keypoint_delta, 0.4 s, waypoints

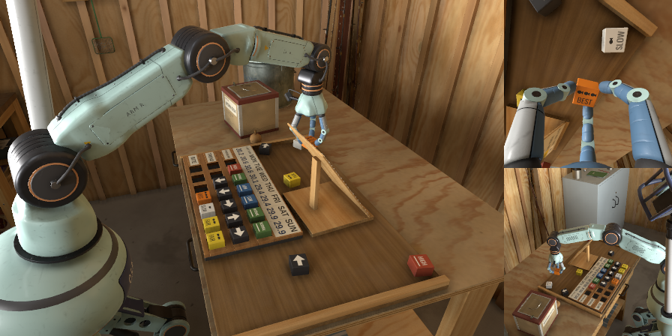R 161 497 957, 2 100 2, 97 -2 23, 40, tips 0 -28 147, 24 14 146, -24 13 147. Base. Camera 586, -2 53 85, 100 4 0

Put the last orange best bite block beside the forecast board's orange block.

R415486454513499522485500473t500503499i495498498m505498498 B500500500
